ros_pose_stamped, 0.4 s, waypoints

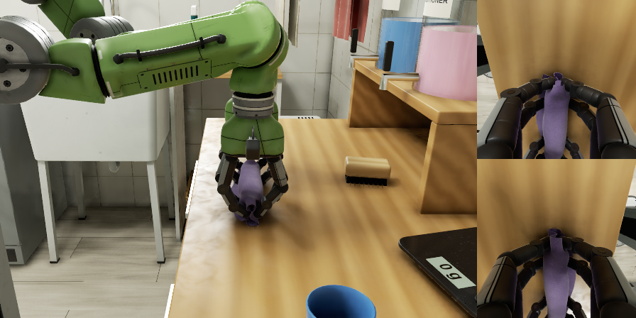R 486 -95 17, 0 -1 -100, -100 -2 0, 3, tips 19 -11 144, 18 8 143, -18 20 146, -18 -23 146. L 485 36 17, -1 0 -100, 100 3 -1, 3, tips 18 11 143, 18 -7 142, -18 -21 146, -18 23 147. Base. Camera 477 -707 338, -2 93 -37, 100 2 1
right_pose: {position: {x: 0.4862, y: -0.0951, z: 0.0172}, orientation: {x: 0.715, y: -0.699, z: 0.002, w: 0.003}}
right_gripper: {position: 0.0032}
right_thumb: {thumb_x: 0.0186, thumb_y: -0.0110, thumb_z: 0.1435}
right_index: {index_x: 0.0184, index_y: 0.0082, index_z: 0.1426}
right_middle: {middle_x: -0.0184, middle_y: 0.0202, middle_z: 0.1462}
right_ring: {ring_x: -0.0184, ring_y: -0.0235, ring_z: 0.1464}
left_pose: {position: {x: 0.4851, y: 0.0360, z: 0.0175}, orientation: {x: -0.696, y: -0.718, z: 0.003, w: 0.002}}
left_gripper: {position: 0.0026}
left_thumb: {thumb_x: 0.0183, thumb_y: 0.0111, thumb_z: 0.1429}
left_index: {index_x: 0.0184, index_y: -0.0074, index_z: 0.1419}
left_middle: {middle_x: -0.0184, middle_y: -0.0212, middle_z: 0.1462}
left_ring: {ring_x: -0.0184, ring_y: 0.0230, ring_z: 0.1466}
base: {forward: 0.0000, left: 0.0000, turn_left: 0.000}

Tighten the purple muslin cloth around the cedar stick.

right_pose: {position: {x: 0.4860, y: -0.0946, z: 0.0175}, orientation: {x: 0.718, y: -0.696, z: -0.001, w: 0.000}}
right_gripper: {position: 0.0149}
right_thumb: {thumb_x: 0.0186, thumb_y: -0.0177, thumb_z: 0.1464}
right_index: {index_x: 0.0184, index_y: 0.0171, index_z: 0.1462}
right_middle: {middle_x: -0.0184, middle_y: 0.0169, middle_z: 0.1463}
right_ring: {ring_x: -0.0184, ring_y: -0.0181, ring_z: 0.1462}
left_pose: {position: {x: 0.4846, y: 0.0353, z: 0.0171}, orientation: {x: -0.698, y: -0.716, z: 0.001, w: 0.001}}
left_gripper: {position: 0.0143}
left_thumb: {thumb_x: 0.0183, thumb_y: 0.0162, thumb_z: 0.1455}
left_index: {index_x: 0.0184, index_y: -0.0142, index_z: 0.1453}
left_middle: {middle_x: -0.0184, middle_y: -0.0130, middle_z: 0.1447}
left_ring: {ring_x: -0.0184, ring_y: 0.0144, ring_z: 0.1451}
base: {forward: -0.0004, left: 0.0002, turn_left: 0.000}
